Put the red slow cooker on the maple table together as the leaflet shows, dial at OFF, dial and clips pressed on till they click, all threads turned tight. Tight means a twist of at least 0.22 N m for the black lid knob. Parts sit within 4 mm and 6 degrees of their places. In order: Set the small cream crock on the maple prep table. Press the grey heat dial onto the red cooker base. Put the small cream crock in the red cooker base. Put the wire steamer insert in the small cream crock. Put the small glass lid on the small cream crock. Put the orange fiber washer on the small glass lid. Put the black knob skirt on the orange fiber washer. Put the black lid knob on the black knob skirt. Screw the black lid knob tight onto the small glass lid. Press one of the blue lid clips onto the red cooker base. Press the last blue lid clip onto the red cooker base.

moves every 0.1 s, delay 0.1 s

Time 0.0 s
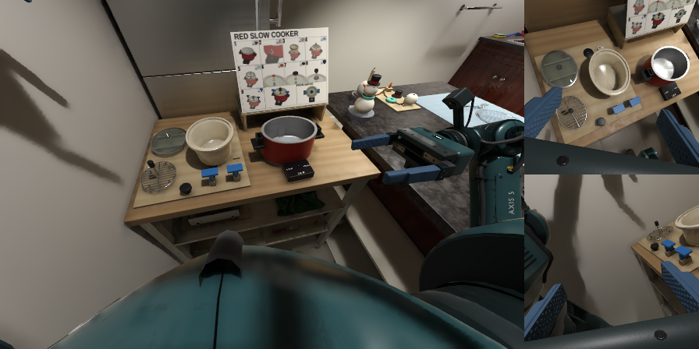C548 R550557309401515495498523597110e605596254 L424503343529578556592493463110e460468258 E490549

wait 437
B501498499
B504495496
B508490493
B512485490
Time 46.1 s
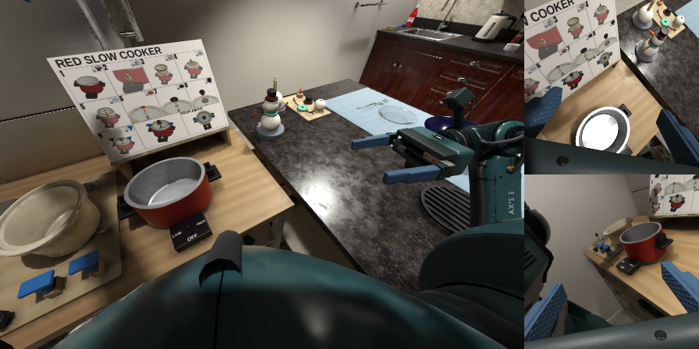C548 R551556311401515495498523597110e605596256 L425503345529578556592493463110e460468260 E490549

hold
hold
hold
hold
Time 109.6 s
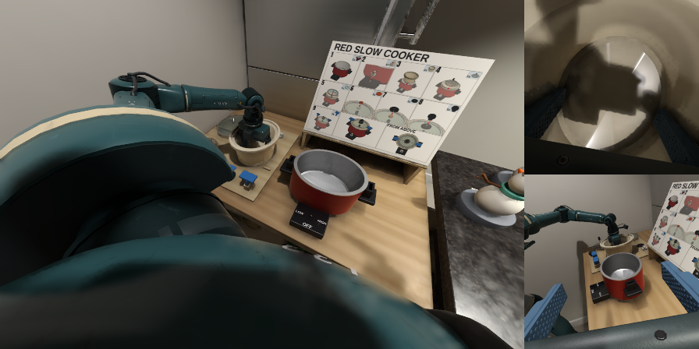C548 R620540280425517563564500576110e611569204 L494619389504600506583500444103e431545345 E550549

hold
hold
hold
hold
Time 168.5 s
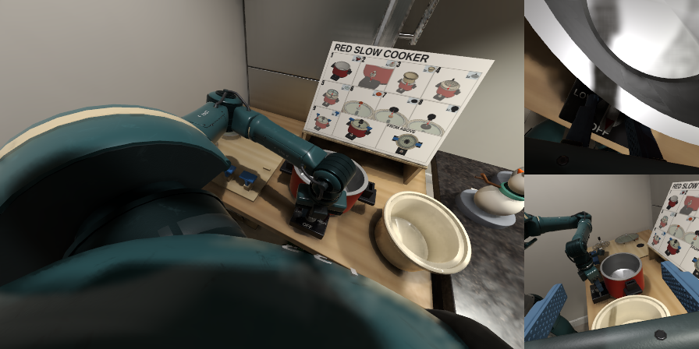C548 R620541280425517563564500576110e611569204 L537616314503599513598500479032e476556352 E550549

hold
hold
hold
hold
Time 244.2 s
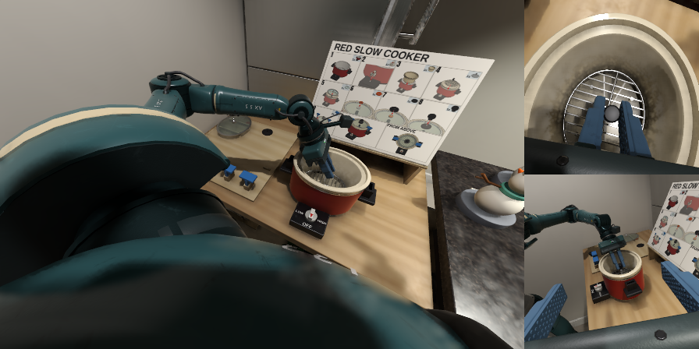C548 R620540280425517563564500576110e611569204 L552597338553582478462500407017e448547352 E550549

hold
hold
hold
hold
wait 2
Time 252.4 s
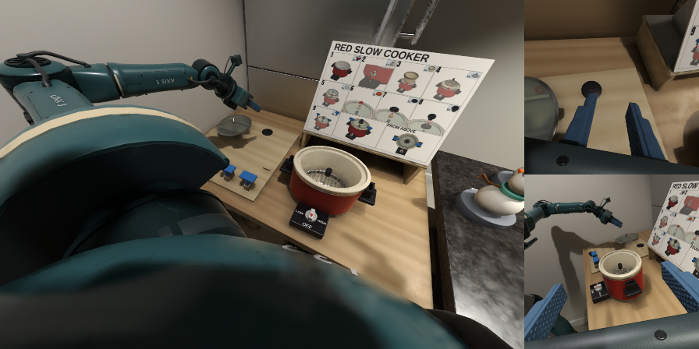C548 R620540280425517563564500576110e611569204 L490580408555565553569501428035e408532326 E550549

L467516535503482497500e501504502
L469520534503482497500
L470524532503482498500
L470528530503482499500
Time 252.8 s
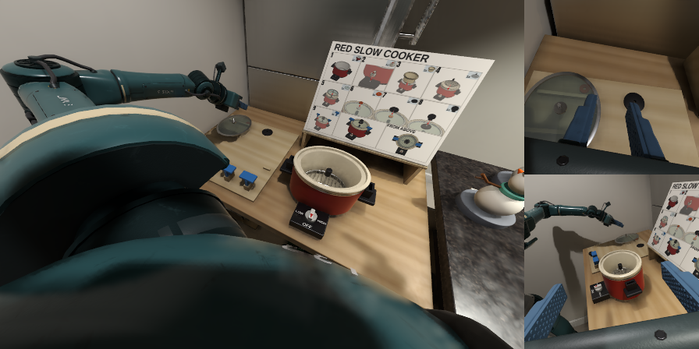C548 R620541280425518563564500576110e611569204 L476588423540561569586500449035e409533328 E550549

L472527528504483498500
L477523524503485498500
L485515515502490499500
L494505506
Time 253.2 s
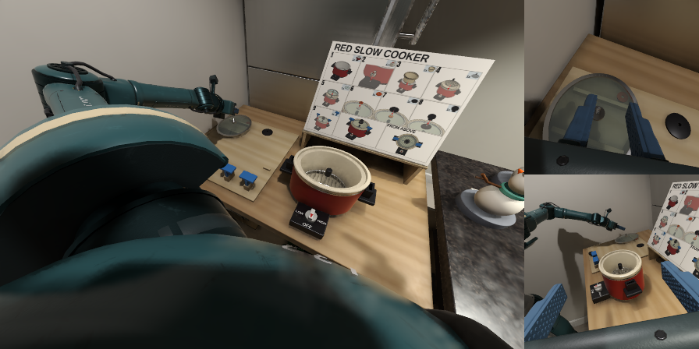C548 R620541280425518563564500576110e611569204 L466598433526557578595500468035e413536332 E550549

hold
L500499500
hold
hold
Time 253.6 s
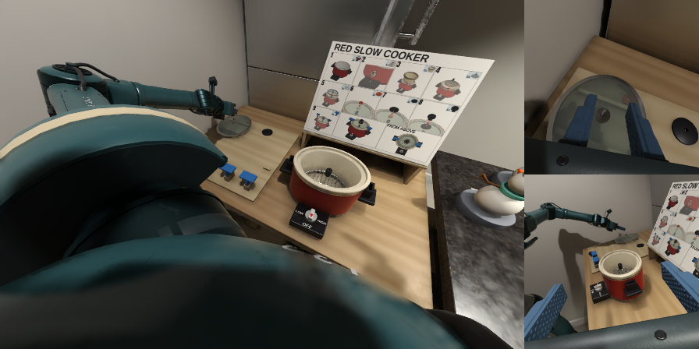C548 R620541280425517563564500576110e611569204 L465598433526557578595500469035e413536333 E550549

hold
hold
hold
hold
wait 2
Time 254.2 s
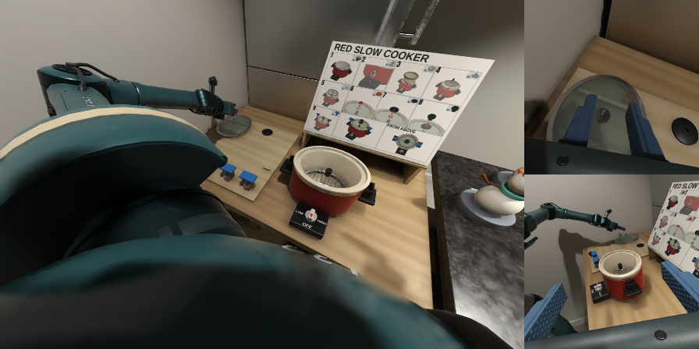C548 R620541280425517563564500576110e611569204 L465598433526557578595500469035e413536332 E550549

hold
hold
hold
hold
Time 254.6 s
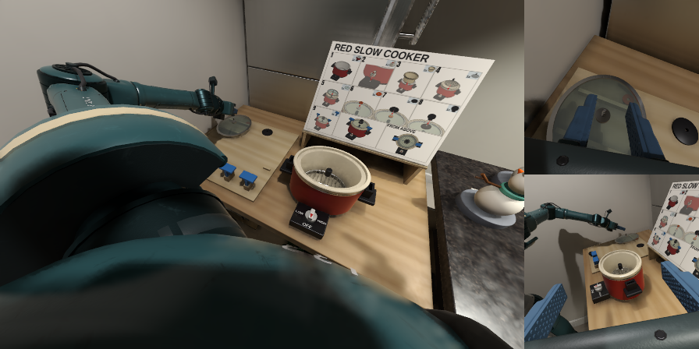C548 R620541280425517563564500576110e611569204 L465598433526557578595500469035e413536332 E550549

hold
hold
hold
hold
hold
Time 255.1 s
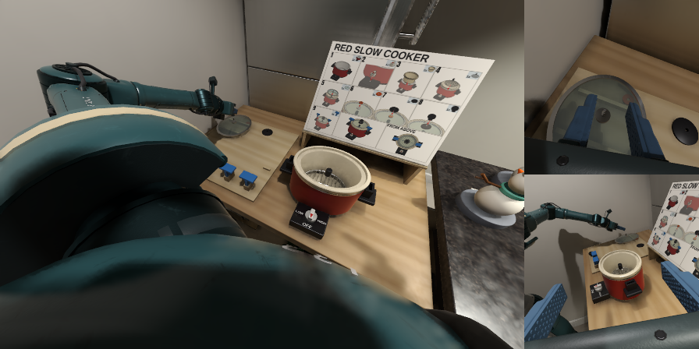C548 R620541280425517563564500576110e611569204 L465598433526557578595500469035e413536332 E550549

hold
hold
hold
hold
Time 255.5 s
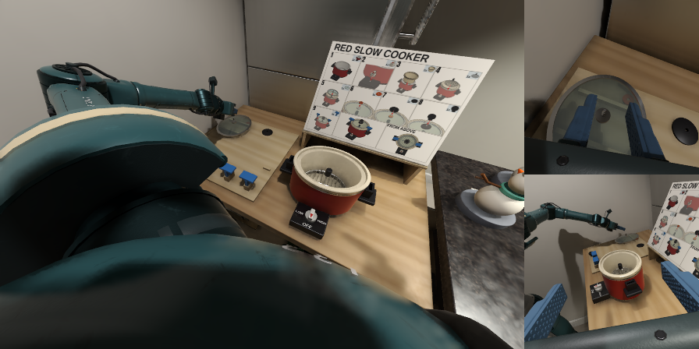C548 R620541280425517563564500576110e611569204 L465598433526557578595500469035e413536332 E550549

hold
hold
hold
hold
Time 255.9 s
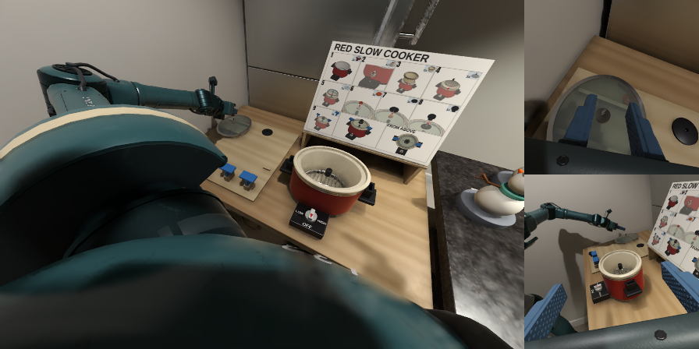C548 R620541280425517563564500576110e611569204 L465598433526557578595500469035e413536332 E550549

hold
hold
hold
hold
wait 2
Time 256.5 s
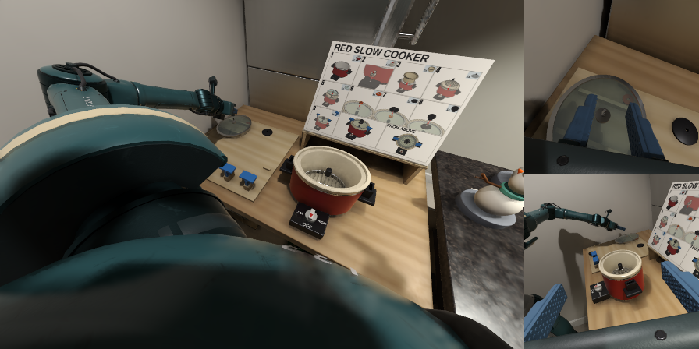C548 R620541280425517563564500576110e611569204 L465598433526557578595500469035e413536332 E550549

hold
hold
hold
hold
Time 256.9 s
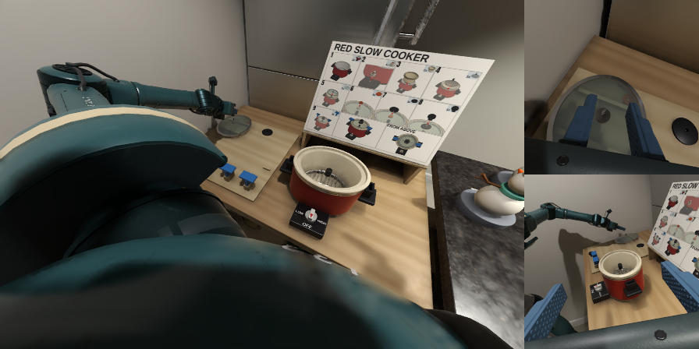C548 R620541280425517563564500576110e611569204 L465598433526557578595500469035e413536332 E550549

hold
hold
hold
hold
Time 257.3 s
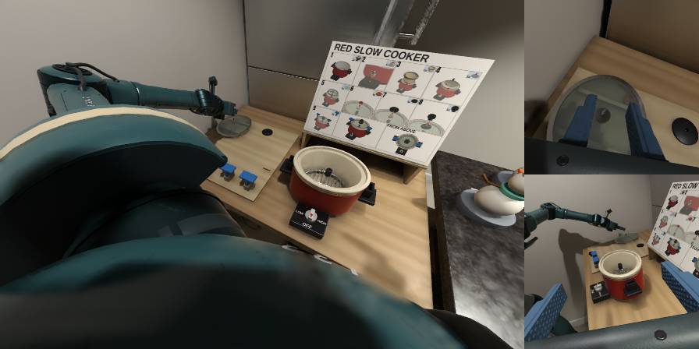C548 R620541280425517563564500576110e611569204 L465598433526557578595500469035e413536332 E550549

hold
hold
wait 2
L501510507
L502520513
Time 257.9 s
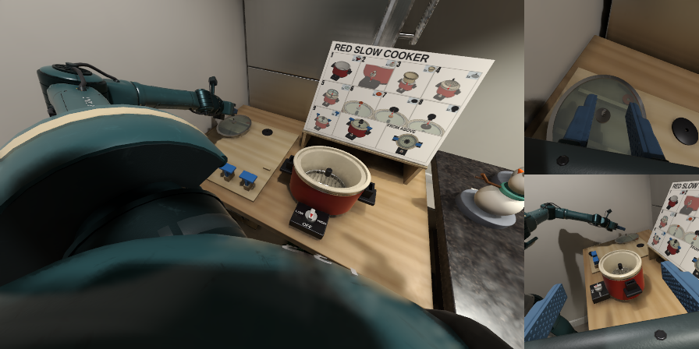C548 R620540280425517563564500577110e611569204 L465598433526556578595500469035e414537334 E550549

L503522513
L502519510
L500517505
L500515501
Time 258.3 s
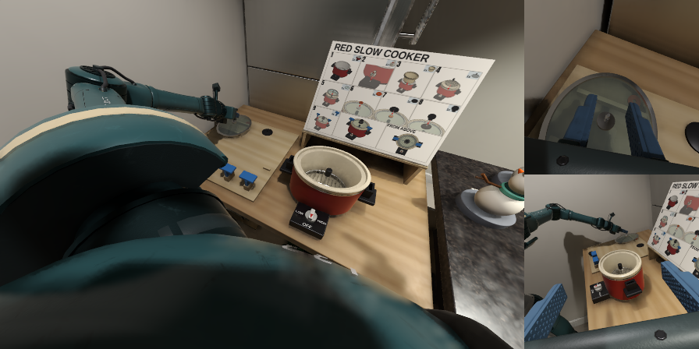C548 R620540280425518563564500576110e611569204 L466607438526556578595500469035e420539338 E550549

L500508500
L500503500
hold
hold
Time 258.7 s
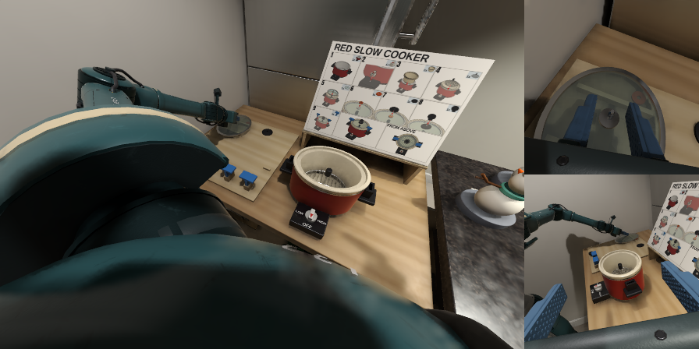C548 R620541280425518563564500576110e611569204 L466611438526556578595500469035e421540339 E550549

hold
hold
hold
hold
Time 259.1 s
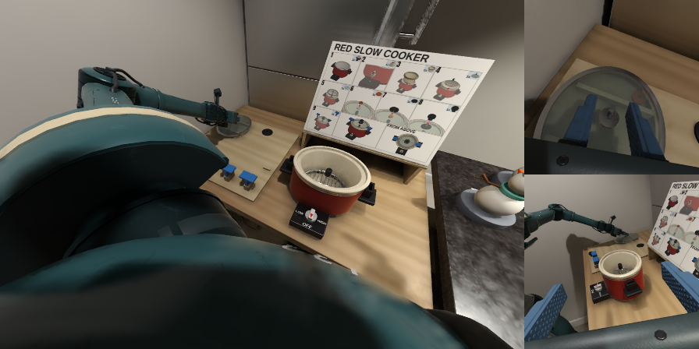C548 R620541280425517563564500576110e611569204 L466611438526556578595500469035e421540339 E550549

hold
hold
hold
hold
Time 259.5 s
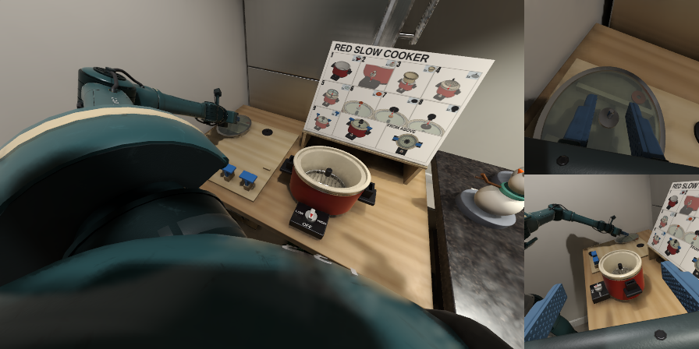C548 R620541280425517563564500576110e611569204 L466611438526556578595500469035e421540339 E550549

hold
hold
hold
hold
